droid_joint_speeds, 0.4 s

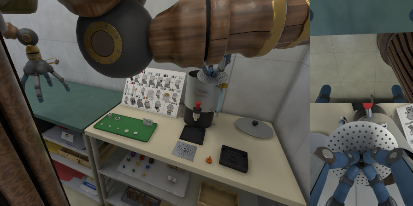R joints 76 97 -80 124 89 -84 19, 606 -383 349, 27 -2 -96, 84 50 23, 15, tips 0 -18 178, 18 0 178, 0 16 178, -17 0 178. L joints 102 108 -108 142 -93 65 -9, 355 474 189, 1 0 -100, 68 -74 0, 195, tips 0 110 179, 110 0 179, 0 -110 179, -110 0 179. Torso joints 364. Base. Camera -147 -403 548, 82 34 -46, 39 -92 2

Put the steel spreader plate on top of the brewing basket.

[-0.53, 0.06, -0.09, -0.65, 0.12, -0.08, -0.13, 1.00, 0.000, 0.000, 0.000, 0.000, 0.000, 0.000, 0.000, 0.000, 0.000, 0.000, 0.000, 0.000, 0.01, 0.00, 0.01, 0.00, 0.00, 0.00, 0.00, 0.00, 0.000, 0.000, 0.000, 0.000, 0.000, 0.000, 0.000, 0.000, 0.000, 0.000, 0.000, 0.000, -0.002, 0.000, 0.000, 0.000]
